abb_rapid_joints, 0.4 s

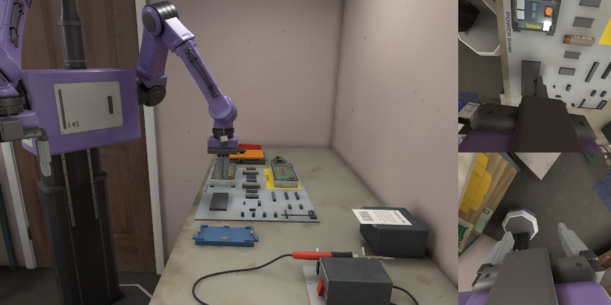R joints 169 -16 -13 121 40 -63 -8, 415 -280 229, 0 0 -100, 0 -100 0, 94. L joints 148 -12 -12 122 42 -37 103, 421 286 88, 0 0 -100, 81 59 0, 5. Torso joints 749. Base. Camera 1125 -410 439, -67 69 -27, 72 70 -1
T_ROB_R: MoveAbsJ [169.1,-16.3,-13.4,121.4,39.8,-62.8,-7.7], vmax, fine, tool0;
T_ROB_R: g_MoveTo 94.0;
T_ROB_L: MoveAbsJ [147.6,-11.8,-12.1,122.1,42.0,-36.5,102.6], vmax, fine, tool0;
T_ROB_L: g_MoveTo 5.4;
Set_torso [749.3];
Set_base [0.0,0.0,0.0];

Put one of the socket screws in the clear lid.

T_ROB_L: MoveAbsJ [152.7,-12.1,-18.7,137.3,53.4,-31.0,119.7], vmax, fine, tool0;
T_ROB_L: g_MoveTo 0.4;
